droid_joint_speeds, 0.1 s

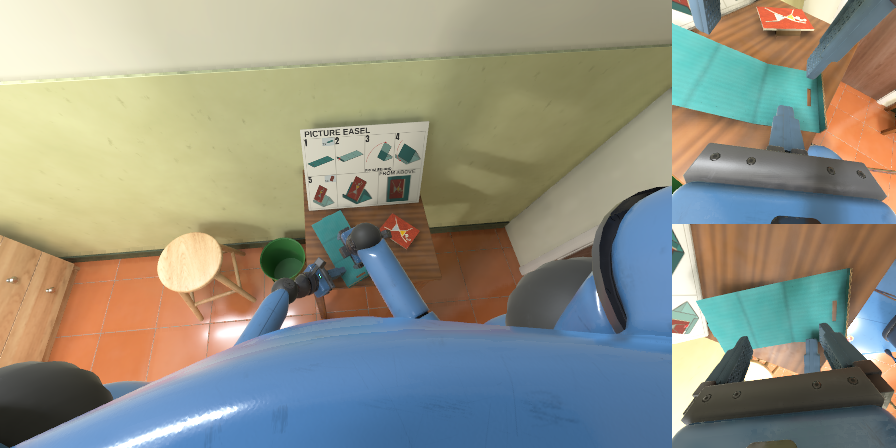R joints -16 -11 101 1 -75 -94, 408 -116 846, 24 9 -97, -91 -33 -26, 94. L joints -29 -6 66 73 -35 84, 364 -80 780, 29 -78 -56, -94 -34 0, 0. Torso joints 796. Base. Camera 89 -11 1701, 44 -8 -89, -19 -98 0

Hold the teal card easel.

[-0.02, 0.76, -0.69, -0.03, -0.41, 0.02, 0.00, 0.00, 0.00, -0.01, 0.00, 0.00, 0.00, 1.00, 0.000, 0.000, 0.000, 0.00]
